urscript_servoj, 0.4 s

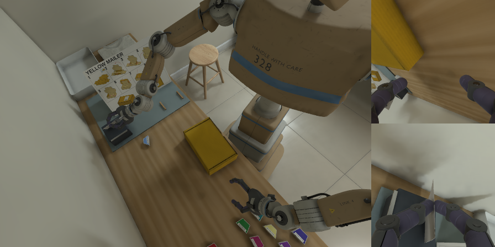R joints 50 50 -73 72 -2 -58 143, 579 -550 176, 65 -58 -49, -18 -74 64, 0, tips 0 -6 146, 0 6 147. L joints 75 26 -114 67 -20 27 15, 461 93 112, 4 -70 -71, 62 58 -53, 69, tips 0 43 146, 0 -42 146. Torso joints 620. Base. Camera 618 88 950, -30 -38 -88, -64 76 -11
servoj([0.8663, 0.8643, -1.2704, 1.2625, -0.0371, -1.0152, 2.5014]) # right
rq_move(255) # right
set_thumb([0.000, -0.006, 0.146]) # right
set_index([0.000, 0.006, 0.147]) # right
servoj([1.3014, 0.4537, -1.9913, 1.1700, -0.3552, 0.4752, 0.2593]) # left
rq_move(115) # left
set_thumb([0.000, 0.043, 0.146]) # left
set_index([0.000, -0.042, 0.146]) # left
set_torso([0.620])
set_base([0.000, 0.000, 0.0000])

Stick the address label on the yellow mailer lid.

servoj([0.8707, 0.9020, -1.1990, 1.3323, -0.1067, -1.0507, 2.4954]) # right
set_thumb([0.000, -0.001, 0.143]) # right
set_index([0.000, -0.003, 0.142]) # right
servoj([1.3014, 0.4532, -1.9914, 1.1691, -0.3554, 0.4754, 0.2594]) # left
set_base([0.000, 0.000, 0.0002])
